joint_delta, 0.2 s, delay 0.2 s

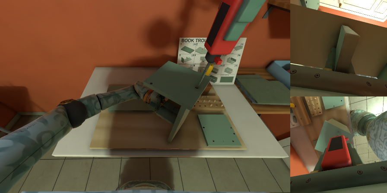R joints 150 34 -102 100 -89 125 -68, 373 -146 485, 1 1 -100, -100 0 -1, 42. L joints 66 5 -84 58 -50 90 139, 386 -130 165, -63 -77 2, 1 2 100, 15. Torso joints 324. Base. Head 0 50. Camera 148 0 555, 64 0 -77, 0 -100 0

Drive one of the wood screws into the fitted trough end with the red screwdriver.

R488506501512503487520490 L500502503506501496498485 B500500500
